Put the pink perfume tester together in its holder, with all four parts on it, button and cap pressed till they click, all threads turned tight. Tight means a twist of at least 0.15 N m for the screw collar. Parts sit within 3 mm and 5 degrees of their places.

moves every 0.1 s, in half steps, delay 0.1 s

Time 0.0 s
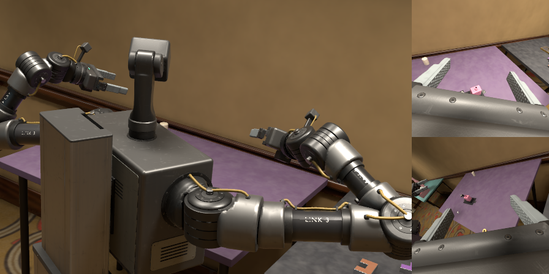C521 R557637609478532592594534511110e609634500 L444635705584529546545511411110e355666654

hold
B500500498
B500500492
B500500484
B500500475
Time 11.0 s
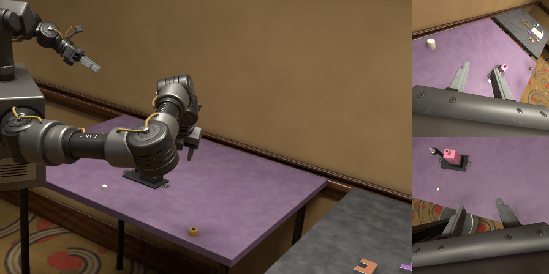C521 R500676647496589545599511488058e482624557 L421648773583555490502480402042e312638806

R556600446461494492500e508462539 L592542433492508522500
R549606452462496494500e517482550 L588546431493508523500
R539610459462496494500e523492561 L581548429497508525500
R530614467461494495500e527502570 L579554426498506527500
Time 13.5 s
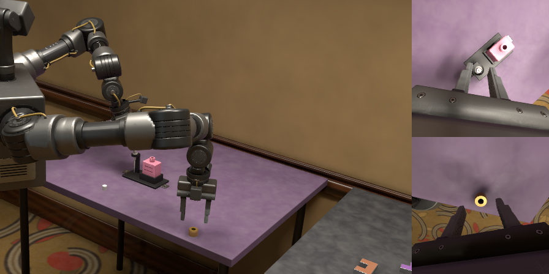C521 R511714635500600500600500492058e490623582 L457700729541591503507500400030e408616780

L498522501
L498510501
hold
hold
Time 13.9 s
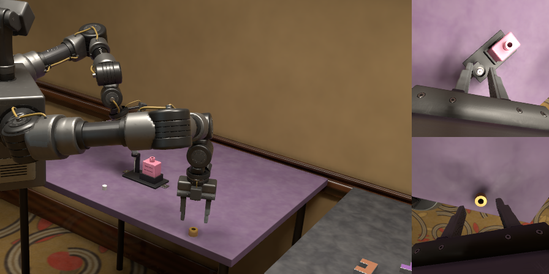C521 R511714635500600500600500492058e490623582 L456703729542591503507500400030e408618781

L500500500500500500477
L500500500
hold
hold
hold
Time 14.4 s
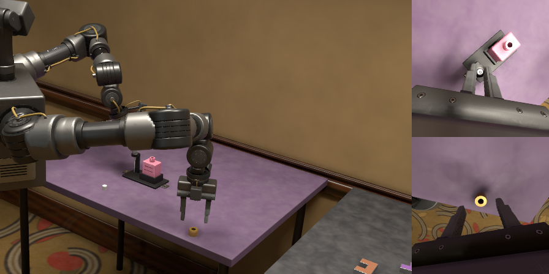C521 R511714635500600500600500492058e490623582 L456703729542591503507500400011e408618781

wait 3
L500484500
L500464500
L500440500
L499424498
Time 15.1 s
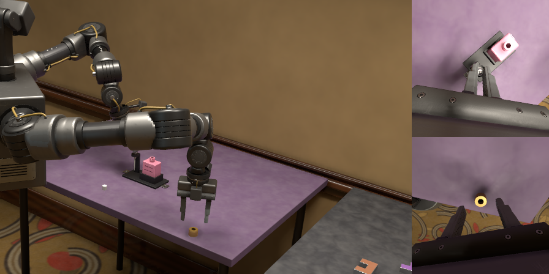C521 R511714635500600500600500492058e490623582 L456699729542591503507500400011e407614780

L502414499e471434492
L505412496
L522420486
L540434474e502448460
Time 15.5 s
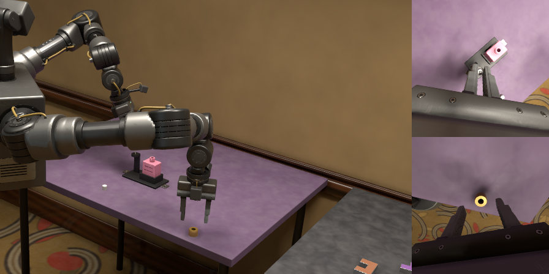C521 R511714635500600500600500492058e490623582 L458681728542591503507500400011e402602778

L559458462e520452441
L566478458
L560502460
L546522471
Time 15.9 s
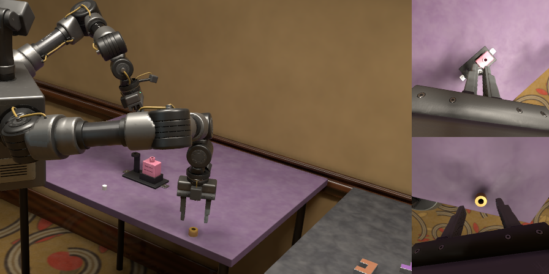C521 R511714635500600500600500492058e490623582 L469676721541591503507500400011e407597768

L526530485
L511528494
hold
hold
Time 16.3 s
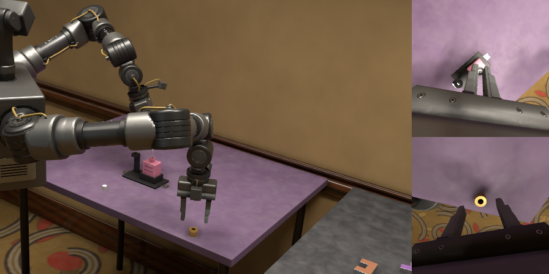C521 R511714635500600500600500492058e490623582 L473681719542591503507500400011e412600766

hold
hold
L498510501
L498520501
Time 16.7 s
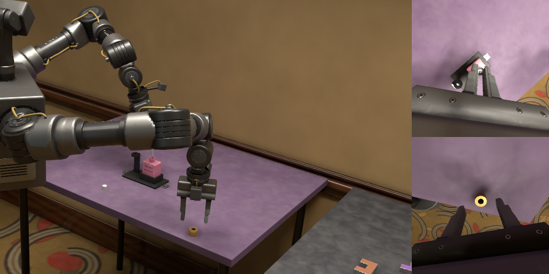C521 R511714635500600500600500492058e490623582 L473681719542591503507500400011e412601766

L498532501
L500540500
L500548500
L500552500
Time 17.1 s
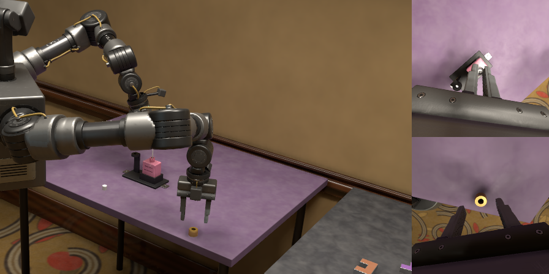C521 R511714635500600500600500492058e490623582 L473690719542591503507500400011e414606766

L498548501
L498544501e513524497
L500536500
L500530500
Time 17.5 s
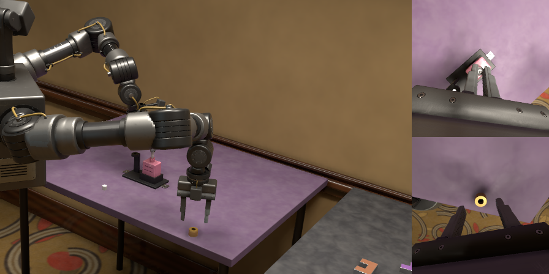C521 R511714635500600500600500492058e490623582 L473697719542591503507500400011e417611766

L500522500
L500514500
L500510500
L499506498
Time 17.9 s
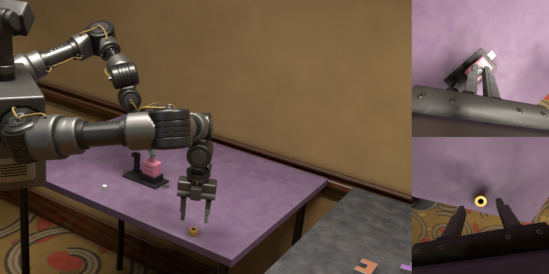C521 R511714635500600500600500492058e490623582 L473701719542591503507500400011e418613767

hold
hold
hold
L500500500500500500521
hold
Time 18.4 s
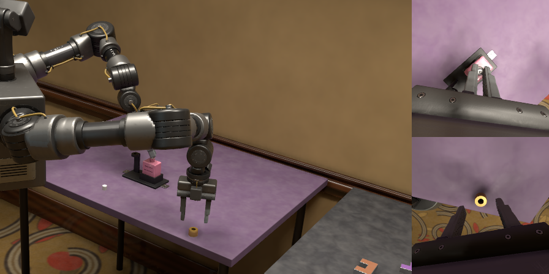C521 R511714635500600500600500492058e490623582 L473701719542591503507500400016e418613767

hold
hold
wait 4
R500500500500500500488 L500476503500498500534
L499456511501494502500
